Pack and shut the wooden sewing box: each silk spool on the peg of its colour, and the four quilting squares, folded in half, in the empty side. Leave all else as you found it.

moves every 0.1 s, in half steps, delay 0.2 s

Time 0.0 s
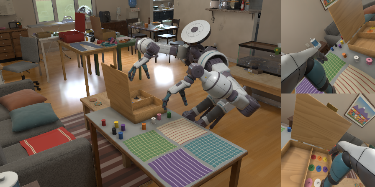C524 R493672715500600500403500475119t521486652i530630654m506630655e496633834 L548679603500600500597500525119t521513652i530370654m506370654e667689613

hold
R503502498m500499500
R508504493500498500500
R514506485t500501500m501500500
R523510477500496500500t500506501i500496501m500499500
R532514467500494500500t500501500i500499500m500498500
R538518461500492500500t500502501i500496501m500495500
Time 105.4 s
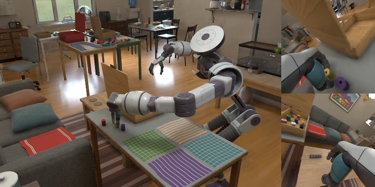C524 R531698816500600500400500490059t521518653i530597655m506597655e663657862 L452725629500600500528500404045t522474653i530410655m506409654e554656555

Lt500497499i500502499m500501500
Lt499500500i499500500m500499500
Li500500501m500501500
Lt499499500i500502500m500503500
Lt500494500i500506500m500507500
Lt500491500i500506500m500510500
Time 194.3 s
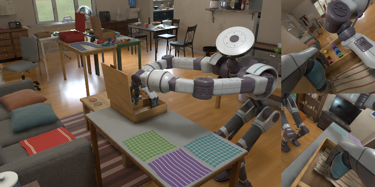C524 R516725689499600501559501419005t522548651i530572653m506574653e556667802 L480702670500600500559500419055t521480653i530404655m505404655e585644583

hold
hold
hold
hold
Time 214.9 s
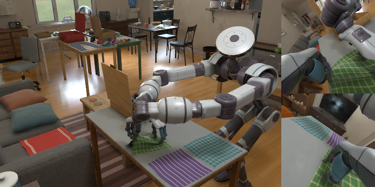C524 R521727586501600499559499419043t521527653i529588654m506591654e533673712 L485712564500600500559500419000t521447651i530430654m506432652e607657549

Ri501506501
Ri501506501m500499500
Rt501501500i500503500m501500500
R499506498t501502500i500496500m500496500
Rt501506499i500495499m500499500
Rt501513498i500491498m500497499
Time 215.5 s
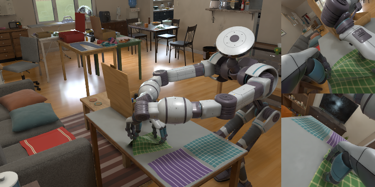C524 R522727585500600499559499419045t521526653i530592655m506591654e533674712 L485712564500600500559500419000t521447651i530430654m506432652e607657549

Rt501520496i500487497m500495498
Rt501518496
Rt501513497i500493499m500495499
Rt501507498i500494499m500496500
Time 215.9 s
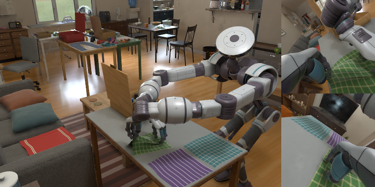C524 R522728585500600500559500419029t522536652i530583653m506587653e533673711 L485712564500600500559500419000t521447651i530430654m506432652e607657549

Rm500496500
Rt500503499i500495499m500496500
Rt500503500i500496500m500497500
Rt500503500i500496500m500497500
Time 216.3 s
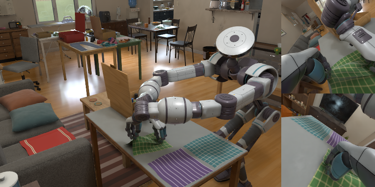C524 R522728585500600500559500419009t523549649i530576652m506581652e533674711 L485712564500600500559500419000t521447651i530430654m506432652e607657549

Rt500503500i500496500m500498500
Rt500504499i500496499m500497500
Ri500496499m500497500
Rt500504499i499495499
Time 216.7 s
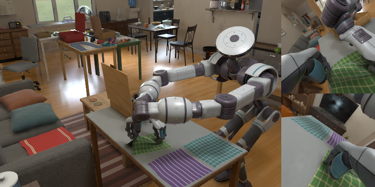C524 R522728585500600499559499419003t523552649i530572652m506577652e533674712 L485712564500600500559500419000t521447651i530430654m506432652e607657549

Rt500504499m500499501
Rt500505499m500499501
Ri500494498m500499500
Rt500506499m500498500
Rt500507498i500493498
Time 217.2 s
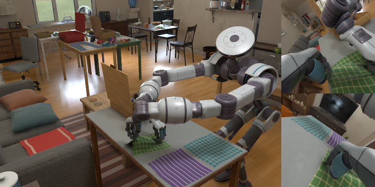C524 R522728585500600499559499419000t523553649i529572653m506573652e533674712 L485712564500600500559500419000t521447651i530430654m506432652e607657549

hold
Ri500492498m500498500
Rt501507498
hold
Rt501508497i500491497m500498499
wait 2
R500502500
R500498500
R500494500
R498488501m500498500
R500484500
